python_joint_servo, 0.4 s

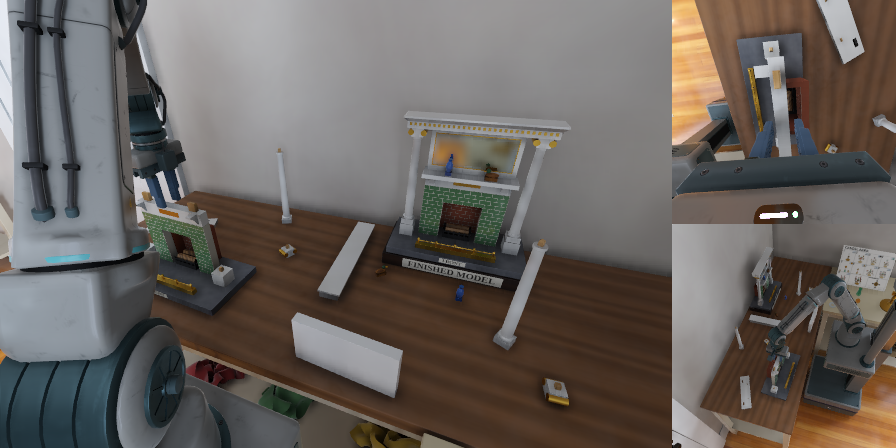R joints -24 27 23 98 -12 57 -37, 442 337 203, 0 0 -100, 100 -3 0, 30. Torso joints 529. Base. Camera -16 -258 525, 79 33 -52, 37 -93 -2
arm.servo_j([-0.418, 0.466, 0.402, 1.715, -0.210, 0.998, -0.642])
arm.gripper.move(0.030)
torso.move(0.529)
base.move(0.000, 0.000, 0.000)

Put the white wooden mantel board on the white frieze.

arm.servo_j([-0.426, 0.590, 0.439, 1.391, -0.196, 1.156, -0.760])
